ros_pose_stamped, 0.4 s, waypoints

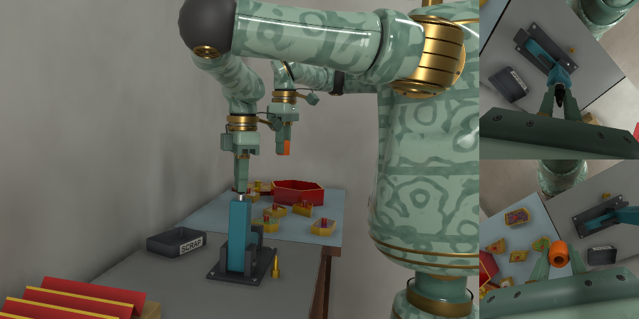R 406 -106 1024, 0 0 -100, 0 100 0, 33. L 407 137 962, 0 0 -100, -67 75 0, 17. Base. Camera 16 918 1140, 45 -88 -14, -89 -46 3
right_pose: {position: {x: 0.4056, y: -0.1064, z: 1.0237}, orientation: {x: 0.000, y: -1.000, z: 0.002, w: 0.002}}
right_gripper: {position: 0.0325}
left_pose: {position: {x: 0.4068, y: 0.1368, z: 0.9625}, orientation: {x: 0.357, y: -0.934, z: 0.000, w: 0.002}}
left_gripper: {position: 0.0174}
base: {forward: 0.0000, left: 0.0000, turn_left: 0.000}

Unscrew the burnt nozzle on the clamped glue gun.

right_pose: {position: {x: 0.4052, y: -0.1067, z: 1.0240}, orientation: {x: 0.000, y: -1.000, z: 0.001, w: 0.002}}
right_gripper: {position: 0.0225}
left_pose: {position: {x: 0.4045, y: 0.1356, z: 0.9630}, orientation: {x: 0.564, y: -0.826, z: 0.001, w: -0.003}}
left_gripper: {position: 0.0304}
